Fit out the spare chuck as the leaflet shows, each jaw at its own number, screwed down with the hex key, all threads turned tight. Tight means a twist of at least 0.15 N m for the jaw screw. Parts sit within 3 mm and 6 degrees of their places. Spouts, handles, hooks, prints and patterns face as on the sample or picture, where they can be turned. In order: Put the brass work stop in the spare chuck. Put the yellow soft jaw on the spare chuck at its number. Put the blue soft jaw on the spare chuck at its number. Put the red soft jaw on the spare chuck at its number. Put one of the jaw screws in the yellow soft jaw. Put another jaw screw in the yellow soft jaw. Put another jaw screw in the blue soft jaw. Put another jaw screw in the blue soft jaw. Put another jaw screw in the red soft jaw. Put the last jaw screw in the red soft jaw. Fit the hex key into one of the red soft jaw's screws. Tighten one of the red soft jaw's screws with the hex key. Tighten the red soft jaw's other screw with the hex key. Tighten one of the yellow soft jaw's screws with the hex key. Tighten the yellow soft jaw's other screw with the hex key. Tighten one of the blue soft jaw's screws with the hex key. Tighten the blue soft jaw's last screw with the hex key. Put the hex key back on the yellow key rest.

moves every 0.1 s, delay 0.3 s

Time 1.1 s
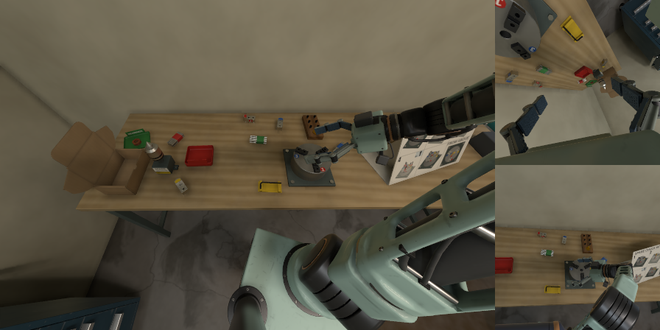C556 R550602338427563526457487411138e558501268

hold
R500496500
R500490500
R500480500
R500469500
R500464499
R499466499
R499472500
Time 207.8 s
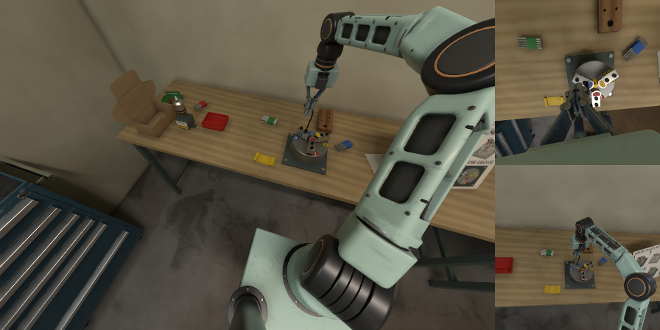C556 R564616396500600499599500488000e580532311

R494500471500495500500e504482476
R480500478500494500500e497485484
R472500489500495500500e493492496
R470501505499495500500
R475501518499495500500
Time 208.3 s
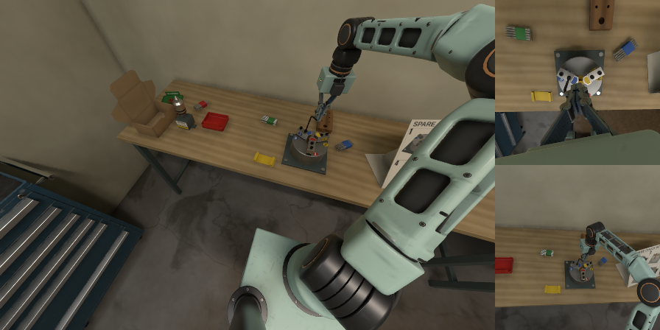C556 R571616386500600500600500497000e585527301

R487501527500495500500
R501500529500496500500
R516500524500495500500
R526501516500495500500
R530501500501495500500
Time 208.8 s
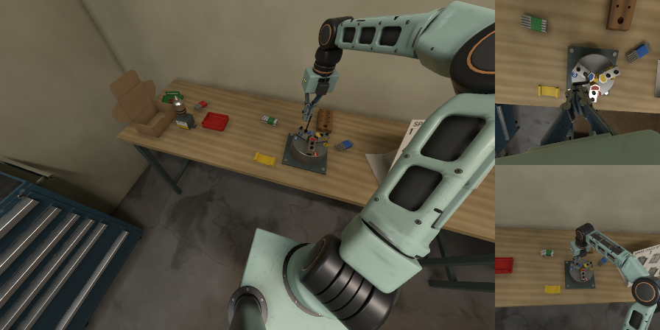C556 R559616388500600499600500506000e581528306

R527500487501495500500e517496484
R517499475501495500500
R504500471500496500500
R488500473500496500500
R476500481499495500500
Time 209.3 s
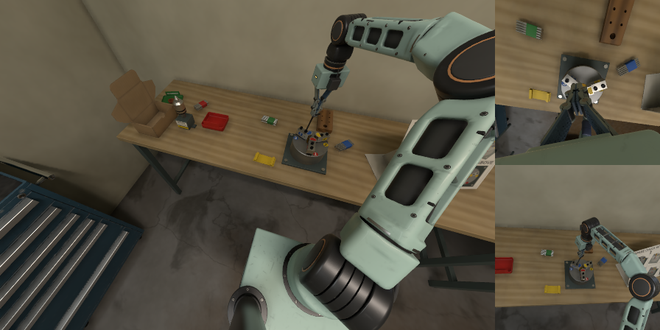C556 R571617394500600500599500516000e585533308

R471500495499495500500
R471500509500495500500
R479501521500495500500e493513522
R491501528499495500500e496520526
R507501529500495501500e499521523
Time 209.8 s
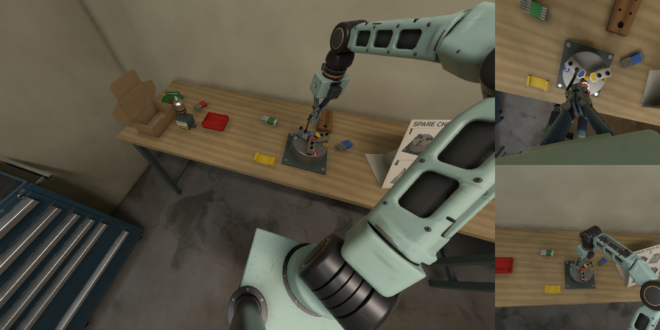C556 R565616383500600500597500524000e585525300

R520501523500495500500e502517515
R528500510500495500500e508511504
R530500497501495500500e513502492
R524500482501495500500e515492480
R513499473500495500500e512485475
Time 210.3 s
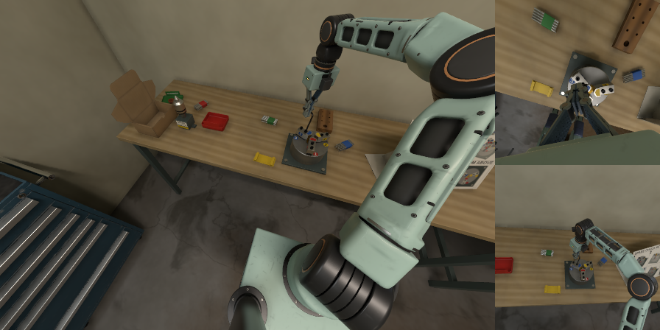C556 R563617396500600499594500533000e583534311

R499500470500496499500e507482476
R485500474500496500500
R474500486499495500500
R470500499499495500500
R473501514500495500500
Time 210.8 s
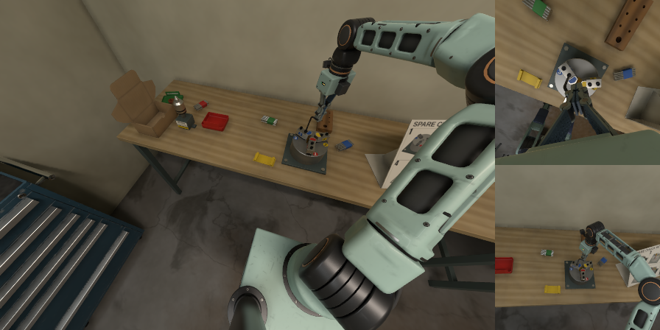C556 R572617387500600500591500542000e589530302

R483501524500495500500
R496501529500495501500
R510501528500495500500
R523500518500495500500
R529500506500495500500e512511501
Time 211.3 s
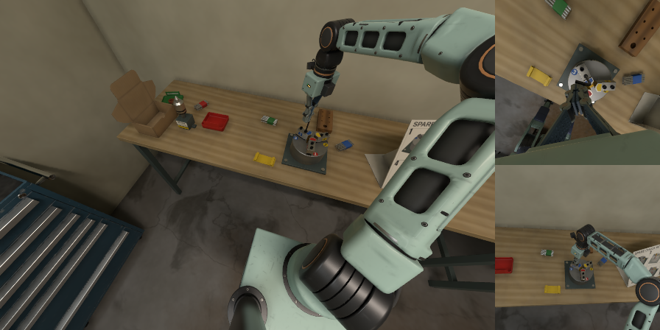C556 R560617387500600500587500549000e584530306

R530500491500496500500
R522500480501496500500
R508500472501495500500
R494500471500495500500
R481500478499495499500
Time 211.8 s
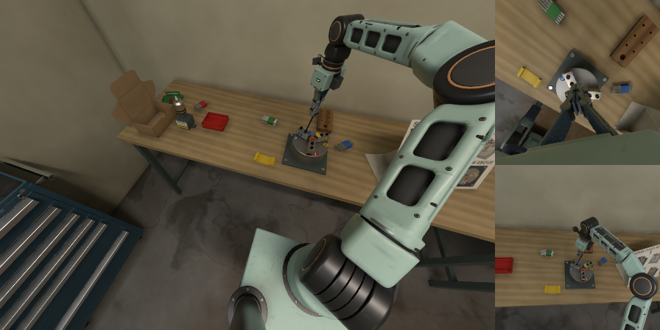C556 R570617395500600499582501557000e587536309

R472500488499495500500
R471500502500495500500
R476501512500495500500e493507515
R485501517
R494501517
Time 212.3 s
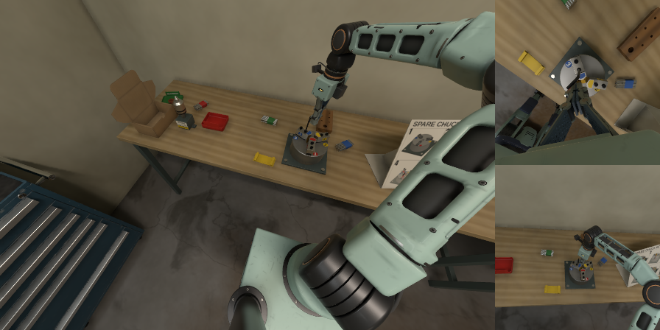C556 R566617383500600500576500565000e589528300

R500500514
R501500511
R501500507
R501500504500500500500
R497500498
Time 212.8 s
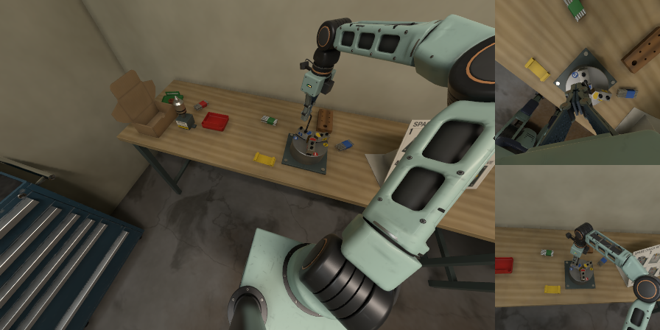C556 R559617390500600500573500568000e586532307

R493499494
R494495494
R497490497
R502482499
R506477500500500500530
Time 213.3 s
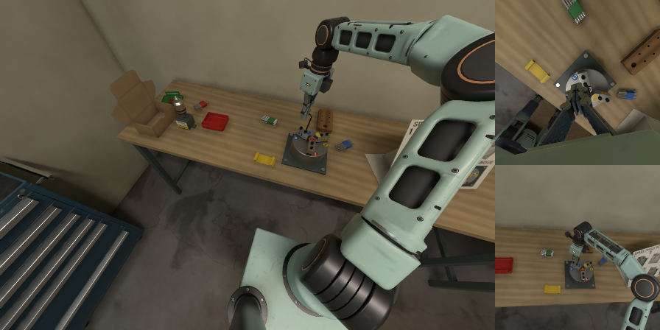C556 R558617391500600500573500568000e585533308

R514482502
R520492503
R517499503e507506500
R508502501
hold
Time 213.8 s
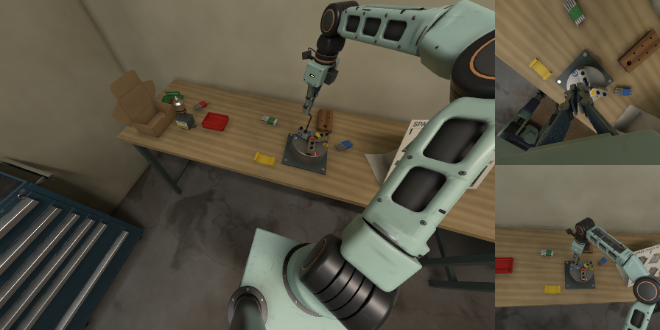C556 R559609390500600500573500568002e584530306

R500502500
hold
hold
hold
hold
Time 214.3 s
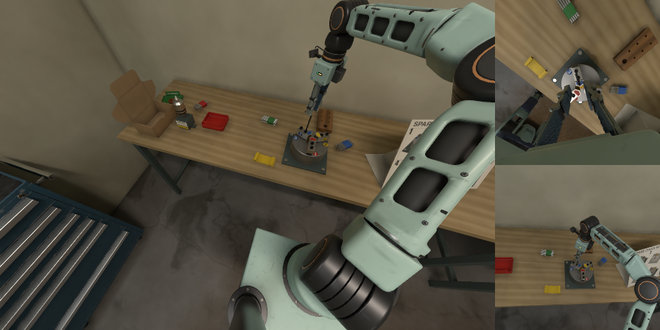C556 R564609391500600500573500568030e586531306

hold
hold
hold
hold
hold
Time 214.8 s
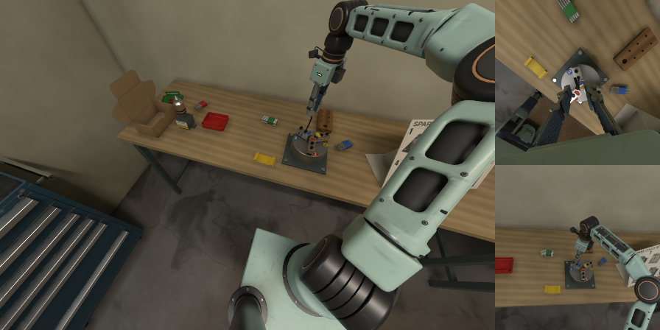C556 R564609391500600500573500568030e586531306

hold
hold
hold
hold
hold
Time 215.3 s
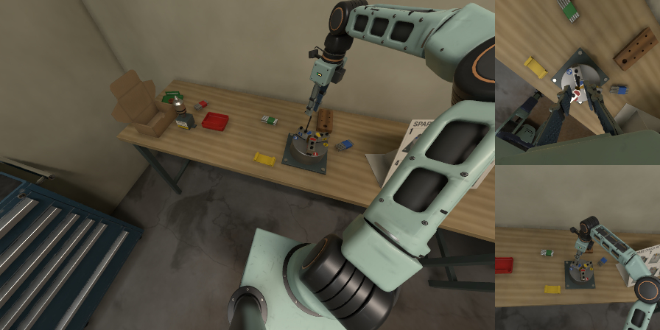C556 R564609391500600500573500568030e586531306

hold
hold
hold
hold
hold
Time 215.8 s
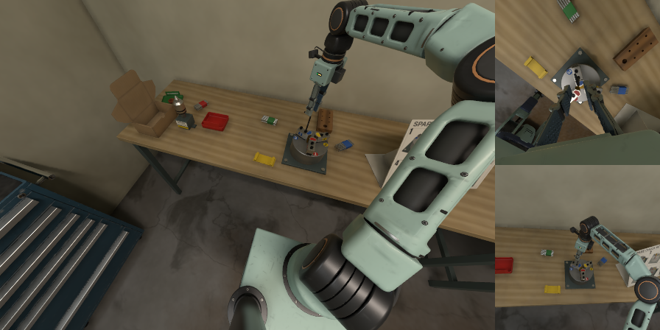C556 R564609391500600500573500568030e586531306

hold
R500503501
R500507501499499501500
R500512501
R500516501
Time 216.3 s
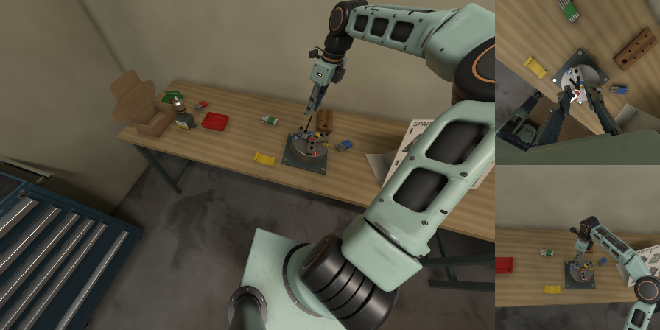C556 R564609391500600500573500568030e586531306

R500516500500499500500
R500514500
R500509500
R500505500500501500470
R500502500500502500500
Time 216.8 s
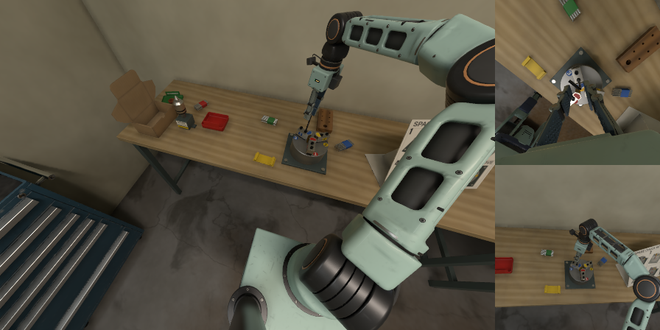C556 R564615392499600499572501569030e587534308

R500500500500504500500
R501499501501510500500
R501500501501515500500
R501500500500518500500
R501500501500518500500
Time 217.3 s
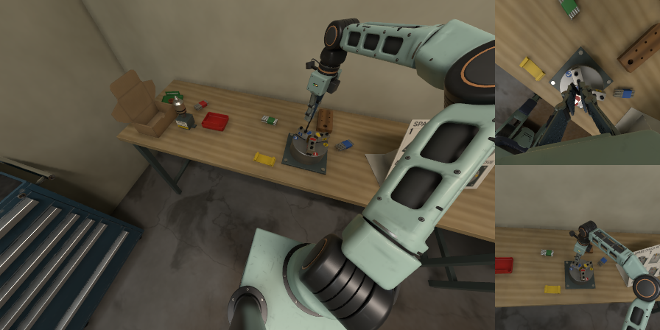C556 R565618392499600499574501567006e587534308

R501501500500518500500e499499500
R501501500500518500500
R501501500500517500500
R502501500500518500500
R502501500500518500500
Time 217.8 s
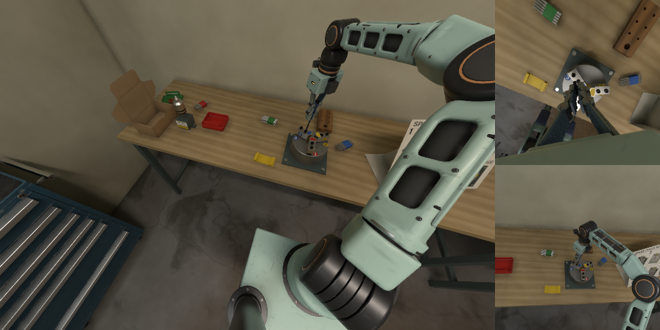C556 R565618392499600500591501541005e586533308

R501501500500517500500
R501501500500517500500
R501501500500517500500
R501501500500517500500
R502501500500518500500
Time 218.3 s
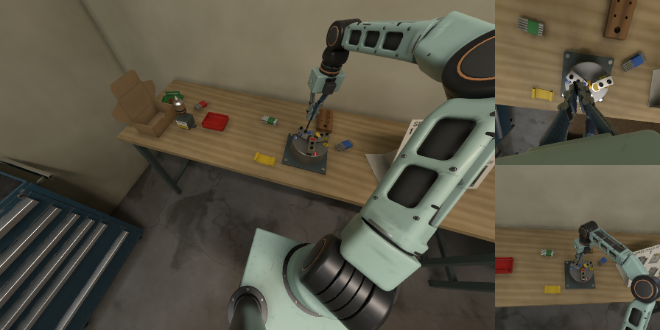C556 R566618392499600500599501512005e584531307

R502501499500517500500e500499499
R501501499500517500500
R501501499500518500500
R501501499500519500500
R501501499500517500500
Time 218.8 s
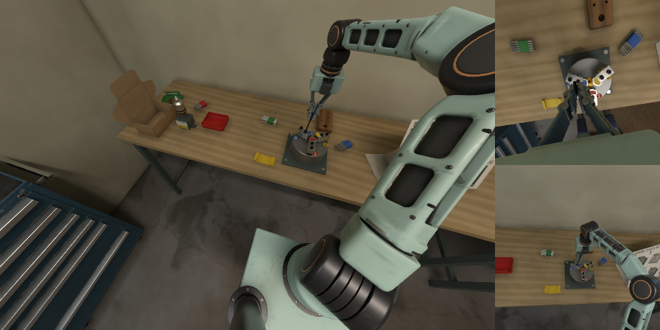C556 R567618392499600500597501476005e582529307

R501501499500514500500
R500500500500508501500
hold
hold
R499500500500493501500
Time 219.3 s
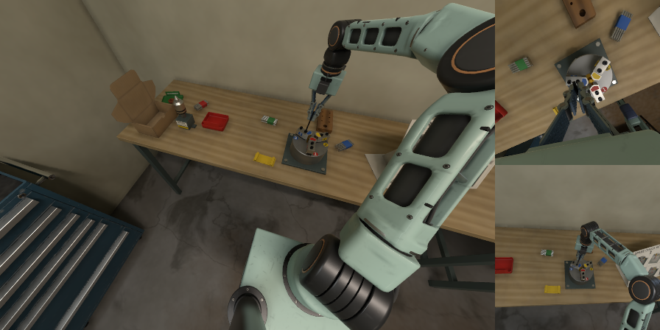C556 R567618392500600500586500449005e580527307

R499499500500487501500
R500497500500490500500
R500493500
R500490500
R500489500
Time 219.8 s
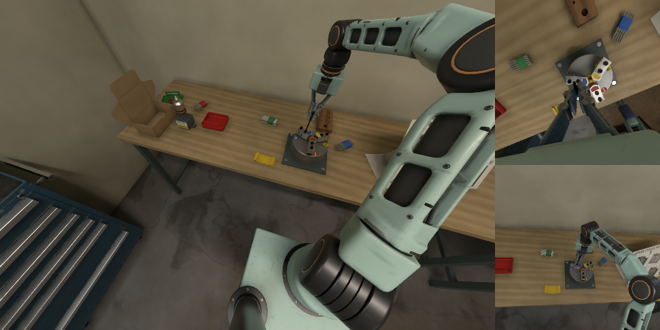C556 R567618392499600500589501455005e580528307

R500491500500499500500
R500493500500497500500
R500494501500493500500
R499493501500489500500e504502500
R498493501500485500500
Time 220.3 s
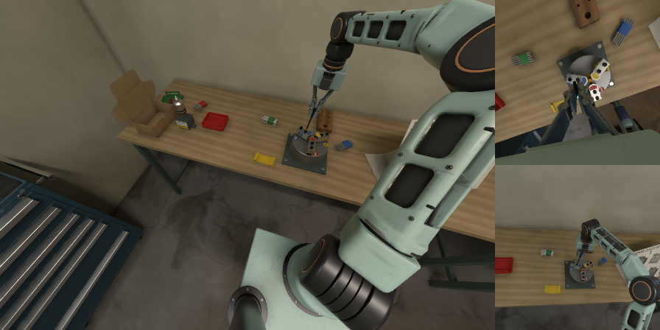C556 R567614392499600500591501459005e579527306

R498493501500482500500
R496493503500480500500
R496494503500480500500
R495495503500480500500
R495495503500481499500
